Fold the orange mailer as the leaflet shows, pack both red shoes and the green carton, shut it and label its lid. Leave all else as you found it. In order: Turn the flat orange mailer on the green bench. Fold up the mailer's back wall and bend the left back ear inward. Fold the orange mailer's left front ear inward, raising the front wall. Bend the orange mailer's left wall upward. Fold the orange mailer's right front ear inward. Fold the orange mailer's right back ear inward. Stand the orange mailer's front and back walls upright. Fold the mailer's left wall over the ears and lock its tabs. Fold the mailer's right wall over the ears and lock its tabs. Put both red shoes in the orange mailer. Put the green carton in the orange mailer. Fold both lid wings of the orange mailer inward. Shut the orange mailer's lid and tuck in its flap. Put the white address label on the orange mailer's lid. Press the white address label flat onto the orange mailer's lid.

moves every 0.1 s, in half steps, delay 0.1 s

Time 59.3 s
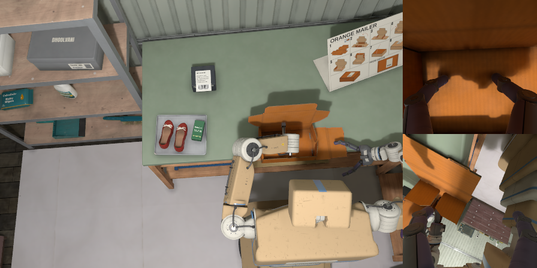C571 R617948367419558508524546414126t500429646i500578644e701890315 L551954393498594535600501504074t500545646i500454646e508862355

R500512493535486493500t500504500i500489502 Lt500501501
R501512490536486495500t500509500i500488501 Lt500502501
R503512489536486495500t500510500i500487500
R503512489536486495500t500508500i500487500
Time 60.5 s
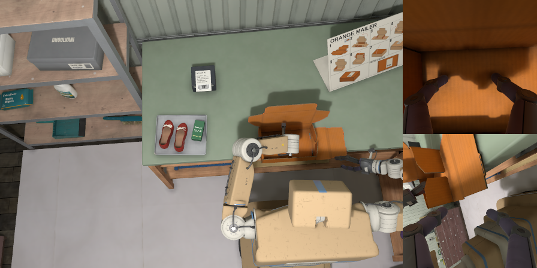C571 R619954362420553527550585480061t500456646i500533646e704887305 L551954392498594535600500504074t500545646i500454646e508862356

R502514492534488494500t500508500i500495500
R500520493531490494500t500512500i500496500
R500532496521500497500t500512500i500498500 Lt500504500
R498546497514508501500t500505499i500490498
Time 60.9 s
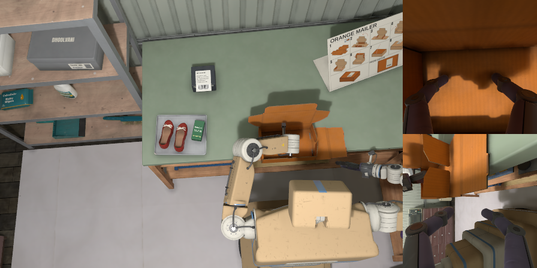C571 R620958361420550534553585501041t500469646i500527646e704888304 L551954392498594535600501504074t500546646i500455647e508862355

R497552499510514501500t500513496i500477492
R498554501509514499500t500504499i500495499 Li500500501
R498554501509514499500t500501501i500508502
R497552499509514499500 Li500499501
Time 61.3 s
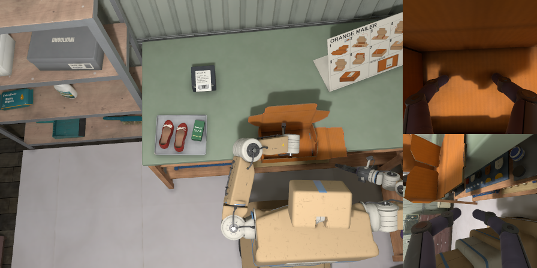C571 R620969362423547544553585502025t500476645i500517644e703895305 L551954392498594535600501504074t500546646i500455647e508862355

R499534498506510499500
R499514498
hold
hold
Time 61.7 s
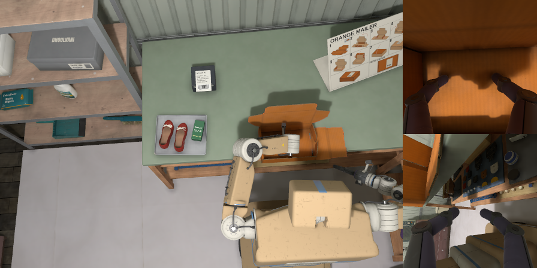C571 R620973362426546549553585502035t500474646i500525646e702899305 L551954392498594535600501504074t500546646i500455647e508862355

hold
Lt500505500
R498500501 Li500499501
hold
Lt500505501
Li500498501
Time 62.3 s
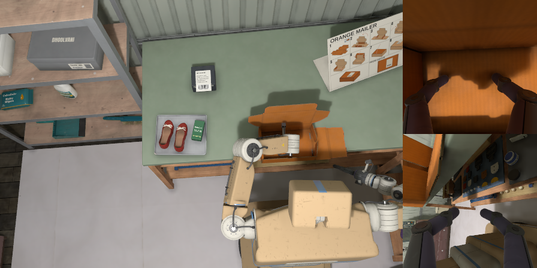C571 R620973362426546549553585502035t500474646i500525646e702899305 L551954392498594535600501504074t500546646i500455646e508862355

hold
R499502503
R497502523e496504514
R494502545501502502500e494508525
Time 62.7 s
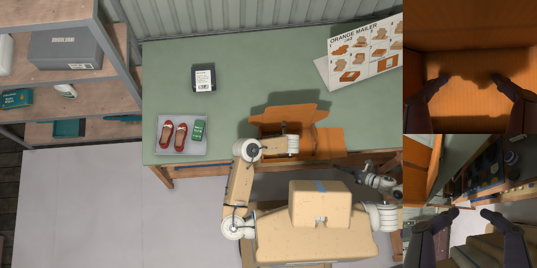C571 R620973364425546549553585502035t500474646i500525646e701899306 L551954392498594535600500504074t500546646i500455646e508862355

R492500558e490514527
R494494557
R498468536499498498500
R502440515497496499500 Lt500506500i500498501
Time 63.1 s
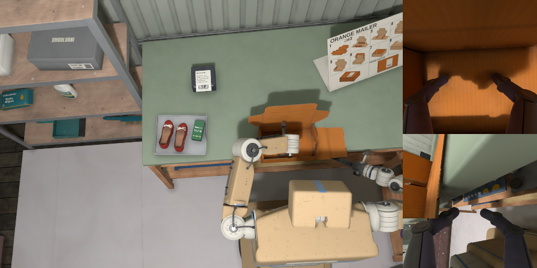C571 R619971374425545549553585502035t500474646i500525646e700900310 L551954393498594535600500504074t500546646i500455646e508862355

R505420504495490503500
R504418502491484508500t500499500
R497416506488482512500
R490422511489484513500 Li500497502
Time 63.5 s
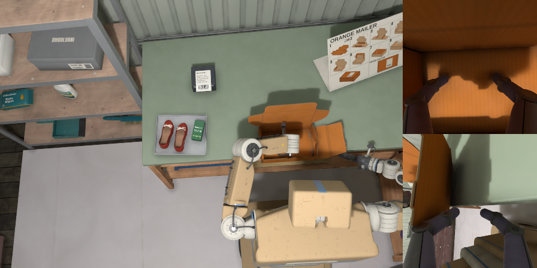C571 R619954375419544540549587502035t500474646i500525646e703891308 L551954393498594535600500504074t500546646i500455646e508862355

R481430527494490510500
R476444542500500507500
R471458557504508502500t500499501
R467468563506512499500 Lt500503500i500500501
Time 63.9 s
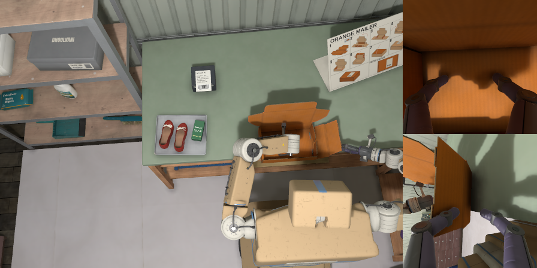C571 R616943381416540537544590502035t500474646i500525646e702890311 L551954393498594535600501504076t500547646i500455647e508862355

R461474569508514498500 Lt500497500i500506500
R456480563507514496500 Lt500495500i500509500
R445484548507514492500t500498500 Lt500494500i500509500
R433490532508514486500e471514554 Lt500495500i500507500
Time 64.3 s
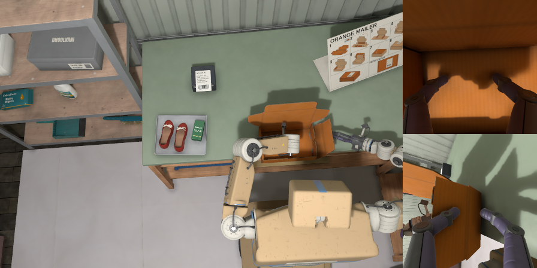C571 R606938395422541547547588502035t500474646i500525646e697896322 L551954393498594535600501504076t500547646i500455646e508862355

R426496516507510480500 Lt500496500i500506500
R421502504505508476500t500498500 Lt500497500i500504500
R430512499503504470500 Lt500498500i500504501
R448516498502502464500 Li500503501
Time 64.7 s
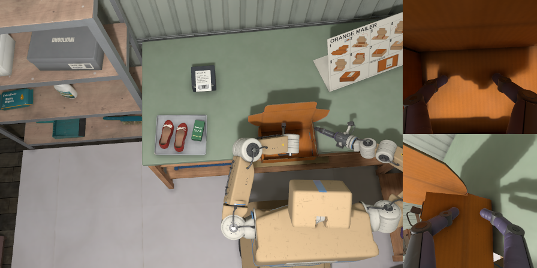C571 R593937398430548553558581502035t500474646i500525646e691898331 L551954393498594535600500504076t500546646i500454645e508862355

R463518501503502461500
R477518500505502460500t500497501 Li500503501
R486522499505504460500t500499501 Lt500499500i500502501
R488522500507506461500 Lt500499501
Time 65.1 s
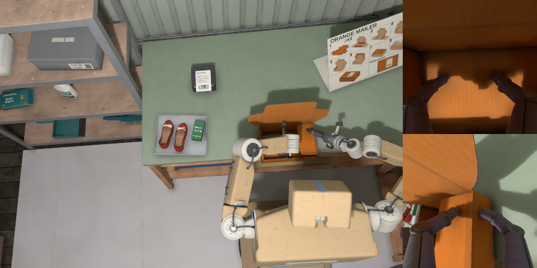C571 R587940398446563556577564504037t500472646i500526646e681896344 L551954393498594535600500504076t500546645i500454645e508862355

R490524503509506460500
R490528503509506460500
R493532504507504461500t500501500
R493536504507504461500t500502500e400466547
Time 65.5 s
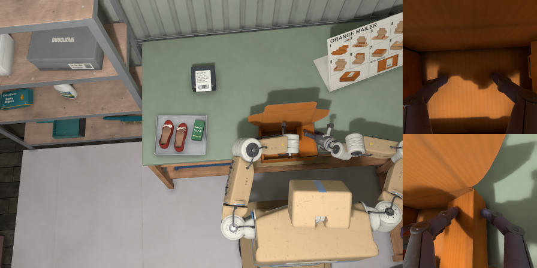C571 R586944399465570562591541504038t500471646i500526646e666892356 L551954393499594535600500504076t500546646i500454645e508862356

R495532503506504459500e392452545
R495524503504502459500t500504499i500497499e386444534
R495516503501502458500t500507498i500491498e384440524 Lt500499500
R496514505502502460500t500508497i500488497e388436514
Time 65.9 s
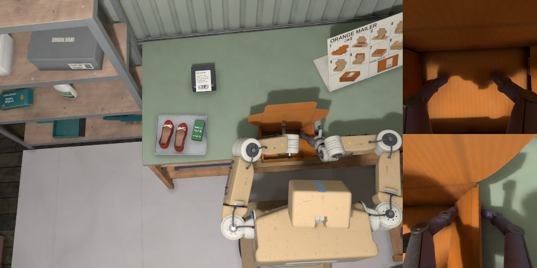C571 R585950400488574566599511505035t500474646i500525646e641881365 L551954393499594535600500504076t500547646i500454645e508862356

R502508503t500514496i500478493e435452503
R508504502501502495500t500520492i500467485e485470502
R510504501500500504500t500519492i500467484e513482499
R509502499500500507500t500519492i500468484e522488499
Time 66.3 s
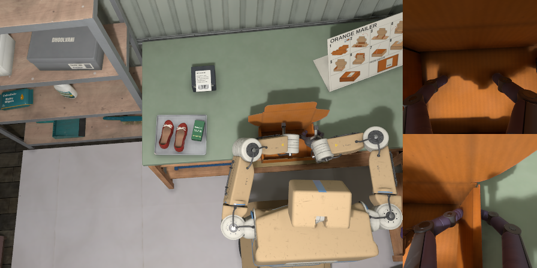C571 R587950401495574567600502504018t500482643i500516644e634874365 L551954393499594535600500504076t500546646i500454645e508862356

R509500499498500508500t500519493i500470485e527488498
R509502499498500508500t500520492i500471486e527488498
R509502499499500510500i500473486e530488499
R507502500499500514500t500522491e539492496
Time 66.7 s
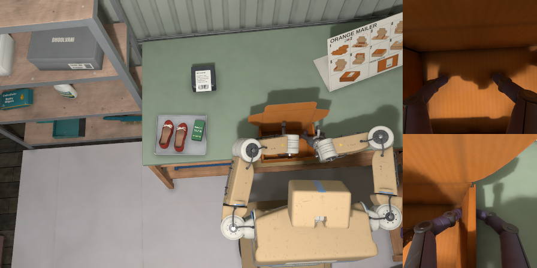C571 R587950401491574567600507505016t500481644i500513644e637872365 L551954393499594535600500504076t500547646i500455645e508863355

R506502499498500517500
R504500500498500517500
R503500498498502517500t500521490i500473486
R502498499499502514500
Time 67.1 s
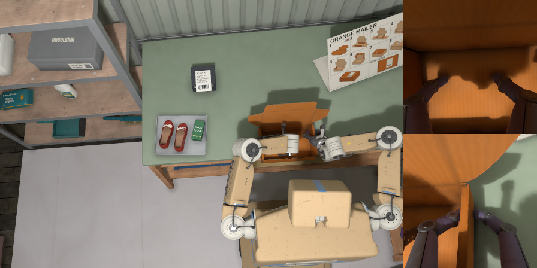C571 R588951401483573566598519504004t500489643i500509642e647872364 L551954393499594535600500504076t500547645i500454645e508862356

R498500497501500497500
R496504498501498478500t500518492i500474486
R494506497501500469500e412470508
R494508497500500468500
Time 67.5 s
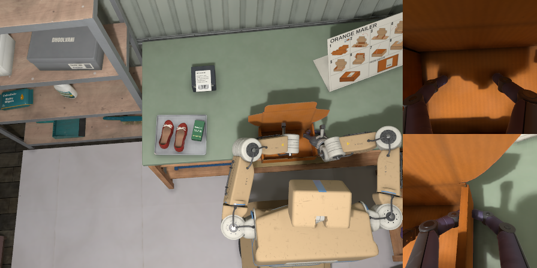C571 R588951401489574567599510504003t500489643i500509643e639870365 L551954393498594535600500504076t500547645i500454645e508862356

R496508498500500477500e431478501
Rt500516492i500472484
hold
hold
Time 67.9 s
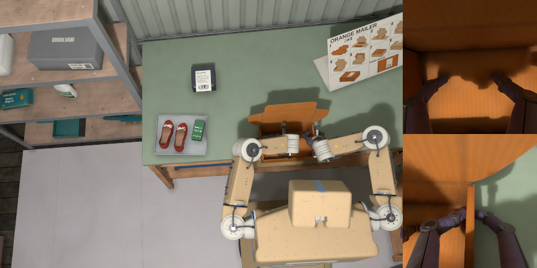C571 R588951401497574567600500504003t500490643i500509643e631867365 L551954393498594535600500504076t500547645i500454645e508862356

hold
Rt500514493i500476487 L493506504509500499500
Rt500509496i500482492 L491498512522498501500
Rt500506498i500487495 L485498525529498502500
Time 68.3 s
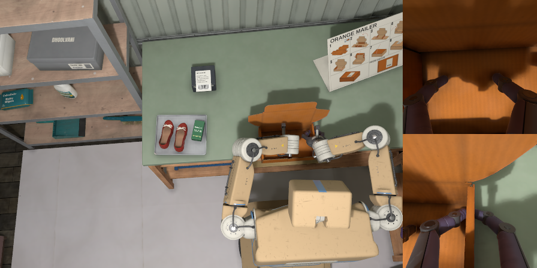C571 R588951401497574567600500505003t500490643i500509643e631867365 L551954393498592539600500504075t500546646i500455646e508862356

Rt500503499i500490496 L481498532531500501500i500499500
Rt500502500i500492498 L479500535531500501500i500499500
R496508500t500501500i500494498 L478502538528500500500
R482508513t500501500i500495499 L473502537519500501500
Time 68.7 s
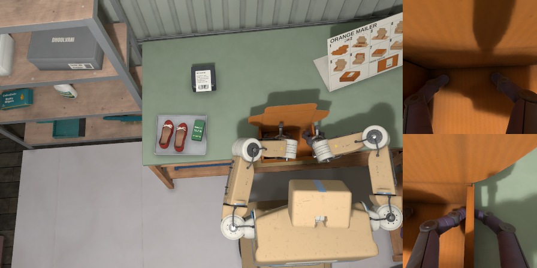C571 R588951401497574567600500505005t500488644i500510644e631867365 L546953402497581559600500505074t500546646i500455646e508863356

R468506528t500503500 L464502537
R458506536 L456502540
R457506537t500502500 L458502539
R458504539t500502499 L458502539
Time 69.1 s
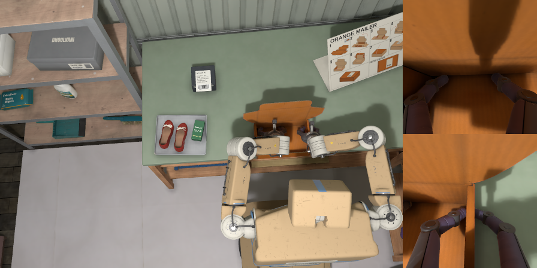C571 R581951408497574567600500504006t500488645i500510644e626869365 L538953410497579562600500505074t500546646i500455646e501863357

R458504539 L460502539
R458504539i500496499 L459502540e461510504
R458504539t500500501i500498500 L456500540e454516504
R459504538500502500500t500501500 L458500539
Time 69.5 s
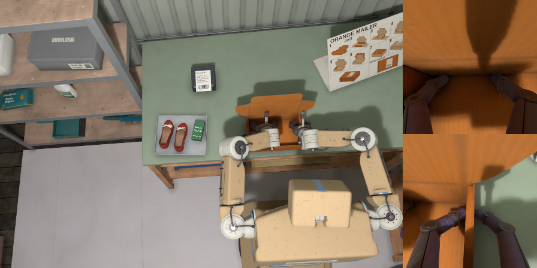C571 R572951417497575567600500504007t500487645i500510645e619871364 L530954419497579561600500505074t500546646i500455646e493865358

R459502538i500497500 L459500538t500501500
R458502539t500503499i500495499 L460502539e469512499
R461504537503500501500t500501500i500497500 L461502537e469520502
R474514522510498497500i500497499 L474502522e474518499
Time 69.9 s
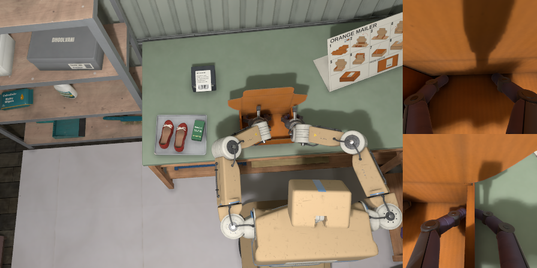C571 R565951424498575567600499503006t500487645i500510645e612873362 L522954426497579561600500505075t500546646i500455646e488867358

R490524506516496491500 L491500508e489510502
R498528497513498486500t500503499i500495498e477534493 Le499504503
R500526496506500487500e479534492
R500530496502500492500t500504499i500494498e484532493
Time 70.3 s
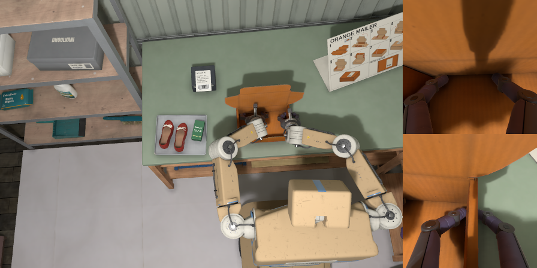C571 R562954426502570571600492504006t500487646i500510645e605878360 L520953428497579562600500505075t500546646i500455646e485869358

R500530496t500505498e494528497
hold
L500502500
hold
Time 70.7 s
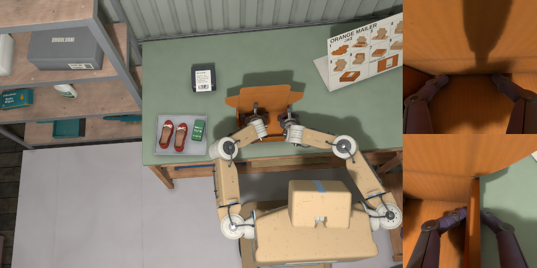C571 R562954426502571571600492505006t500488645i500510645e605880360 L520953428497579562600500505075t500546646i500455646e485869358

hold
R501516495504502500500t500502499i500497499 L499488475484502500500t500488500i500512500
R501498495505502504500t500499500i500499500 L500470452469502499500
R503462494503502512500t500498500i500502500 L497442444467500499500t500488500i500512500
R503426494498502517500t500496500i500504500 L495422447471500498500t500488500i500512500
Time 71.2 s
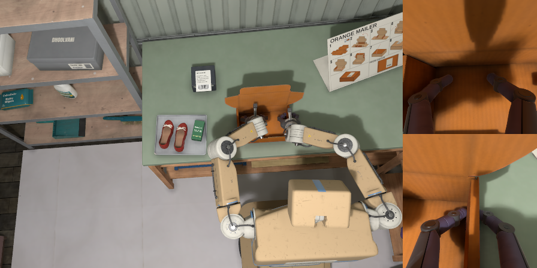C571 R562952426499571570600496505008t500487645i500511646e608878362 L520948421498587549600500504053t500535646i500465646e483863357

R504424486487500521500t500493500i500509500 L492408454476498498500t500488500i500512500
R502444480476498523500t500492500 L488408460476490495500t500495500i500504500
R501456478470496524500t500495501i500506501 L485420470475474489500t500493498i500511497
R501460478467496524500 L481444479474456483500t500496500i500504500
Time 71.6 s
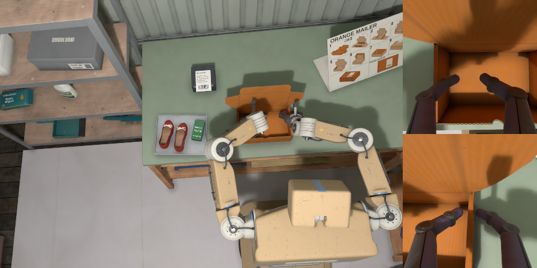C571 R562939422487580559599513505024t500479646i500519646e619868364 L518930413499594534599497512033t500525646i500476646e481851353

R503462477467500524500 L478466485474438478500t500493498i500509498e518480494
R508462479465508523500i500501500 L474480492473426474500t500486496i500519494e517486497
R522468482463530524500 L474486495472420472500t500498500i500503500e514496501
R535474484459554521500 L472488496472418472500t500505502i500494503e508504502
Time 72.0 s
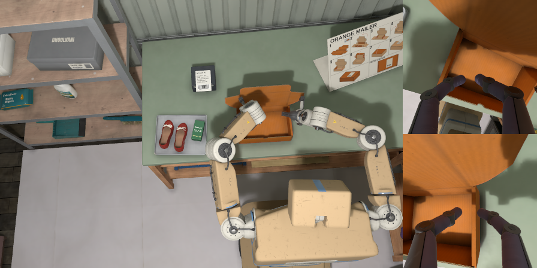C571 R563931418476589540595529492026t500478646i500521647e626864364 L513924410505599516580487559007t500513643i500490642e483849352

R545476485455572522500e490468492 L472486496472418472500e504506502
R546476487456576519500e486456487 L473488493474420471500e492508502
R550474490456578519500e487454486 L478488490477418472500e477506500
R549476488456578519500e490464487 L486492487479418475500e458506495
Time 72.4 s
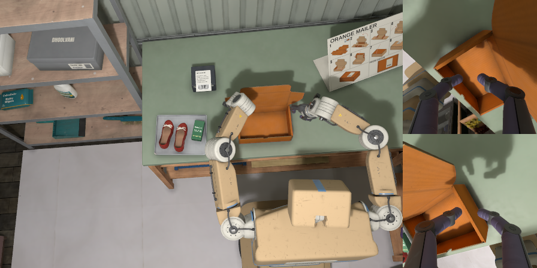C571 R573926415479595522571530437026t500478646i500521647e625857362 L508921409520598504530490595025t500521646i500480647e481850352

R546478487456576519500e497472490 L501492481485420479500e439502487
R546478487457578518500e508478493 L515494475488420479500e422508481
R541480483464578518500e530484496 L530496468495418484500e423514480
R534484478471578517500e555490498 L544498465498418489500
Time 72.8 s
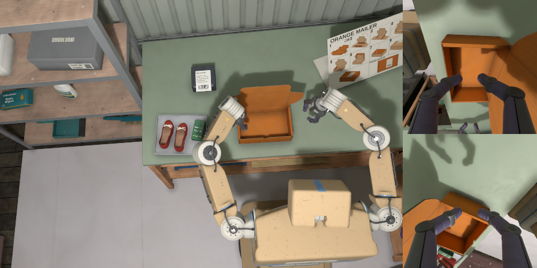C571 R581922413475597508530515406026t500478646i500521647e626853361 L509920406529595509480497598025t500521646i500479647e470850349

R524490470479578515500e572496497 L556496461502418492500
R515492466485580511500e576502495 L562496459503418494500e495494496
R507496464493580508500e566504494 L565500457503418494500e526476501
R498496462499582505500e548496491 L565500457503418494500e553460504
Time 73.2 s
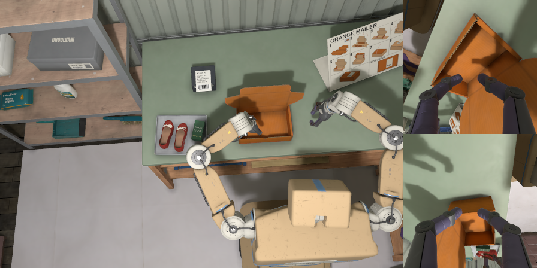C571 R585919407471595513466502406026t500478646i500521647e644852360 L522919398522593529424498565025t500521646i500479647e464851347

R492498458502582503500e523486489 L565500457503418494500e579448505
R489498458503584505500e500472488 L563498461501422495500e597442499
R489500458503584505500e478460485 L540500474502450496500e571460495
R489500458502584503500e456452484 L515502489501480497500
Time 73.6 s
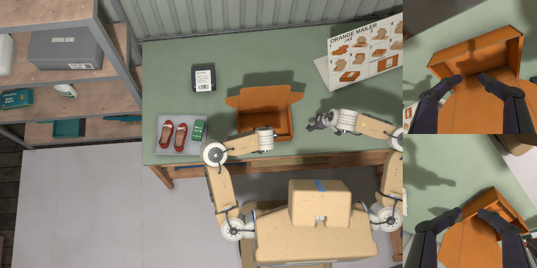C571 R584919399480593530420502441026t500478646i500521647e646847357 L534918391508592539402499521025t500521646i500479647e480841347

R487500459502584503500e435446480 L498502497499496498500
R488500460502584503500e422444474
R489500458502584503500e411446466
R489500462502578503500e413458465
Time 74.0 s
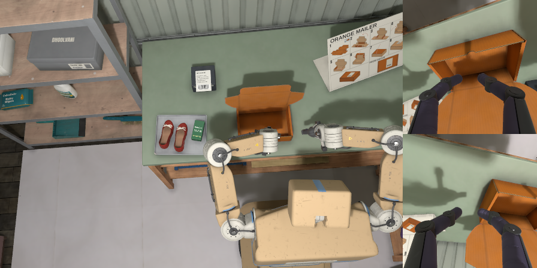C571 R582918391499592538400501495026t500478646i500521647e631836352 L534919391508592538402500520025t500521646i500479647e480840347

R493500476501552502500e443476478
hold
R502502496500504500500 L502502499
hold
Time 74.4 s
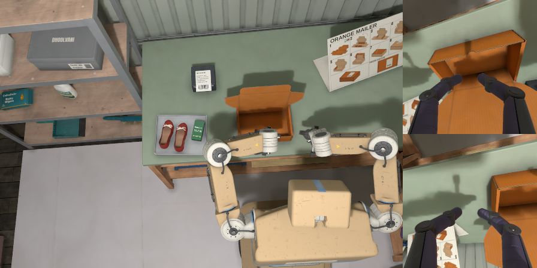C571 R582918389507592538402500518026t500478646i500521647e624833349 L534919391508592538402500520025t500521646i500479647e480840347

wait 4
R501502497
hold
hold
hold
B500504500
B500511500
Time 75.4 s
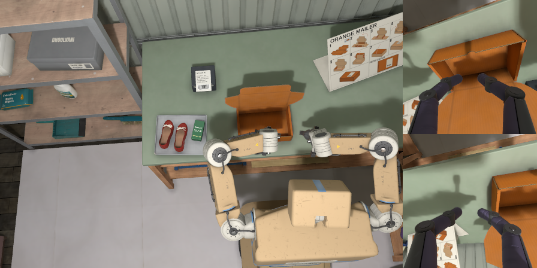C571 R582918388507592538402500518026t500478646i500521647e624833349 L534919391508592538402500520025t500521646i500479647e480840347

B500520500
B500528499
B500536499
B500543499
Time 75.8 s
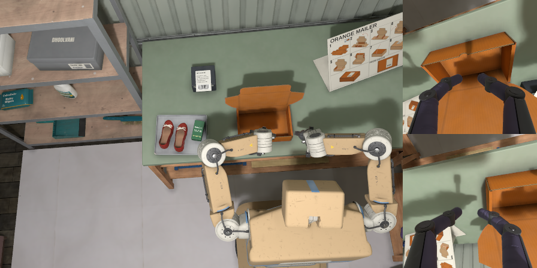C571 R573918388507592538402500518026t500478646i500521647e613833348 L525919391508592538402500520025t500521646i500479647e469840347

B500549500
B500556500
B500561499
B501566499
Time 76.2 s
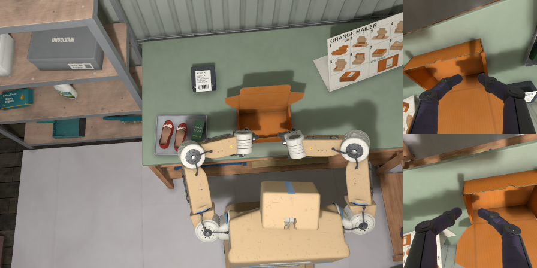C571 R555918387507592538402500518026t500478646i500521647e597833347 L507919390508592538402500520025t500521646i500479647e453840346

B501571499
B500573499
B500574499
B500576499
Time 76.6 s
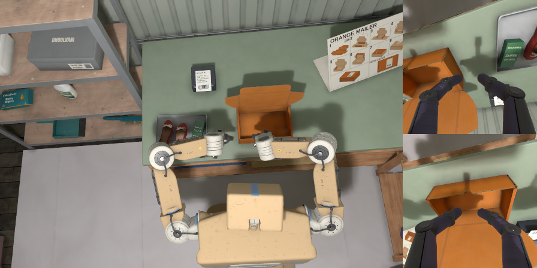C571 R523918386507592538402500519026t500478646i500521647e561833346 L475919389508592538402500520025t500521646i500479647e418840345

B501577499
B500575499
B500573499
B500569499
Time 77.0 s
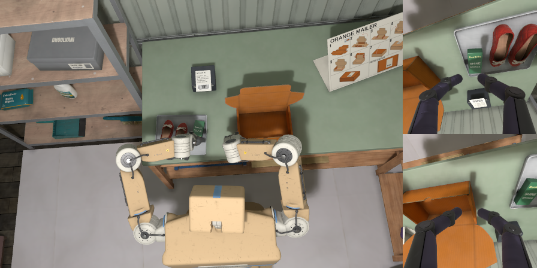C571 R496918385507592538402500519026t500478646i500521647e538833345 L448919388508592538402500521025t500521646i500479647e394840344

B501565499
B500561499
B500555500
B500548500
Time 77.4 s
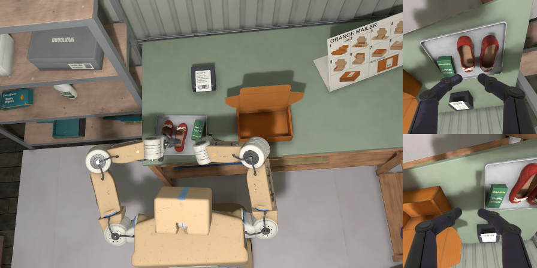C571 R469918384508592538402500519026t500478646i500521647e511833344 L421919387508592538402500521025t500521646i500479647e367840344

B500541499
B500534499
B500526500
B500518500
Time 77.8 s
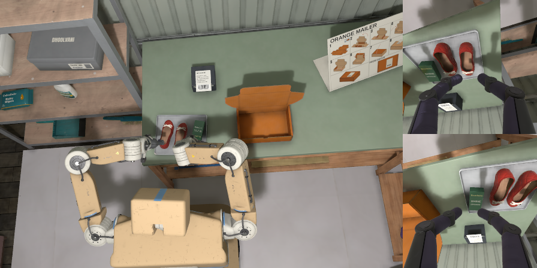C571 R451918383508592538402500519026t500478646i500521647e493833343 L404919386509592538402500521025t500521646i500479647e350840343

B500510500
hold
hold
hold
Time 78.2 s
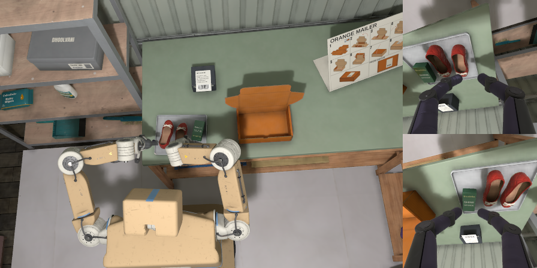C571 R447918383508592538402500519026t500478646i500521647e489833343 L399919386508592538402500521025t500521646i500479647e345840343

hold
L501506502
L511530523495498503500
L521556548491498508500
